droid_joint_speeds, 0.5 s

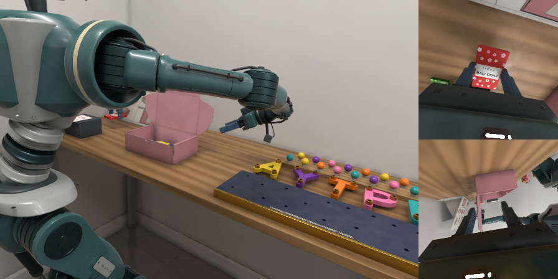R joints 81 56 -99 62 156 -84 73, 498 -280 141, -14 87 -47, -99 -16 -1, 56. L joints 74 46 -79 68 80 -86 17, 557 350 68, -1 0 -100, -7 -100 0, 56. Torso joints 403. Base. Camera -376 -691 408, 83 46 -31, 50 -86 7

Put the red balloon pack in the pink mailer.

[-0.32, -0.51, 0.64, -0.64, -0.18, -0.05, 0.37, 0.49, 0.00, 0.00, 0.00, 0.00, 0.00, -0.01, 0.00, 0.60, -0.003, 0.000, 0.000, 0.000]
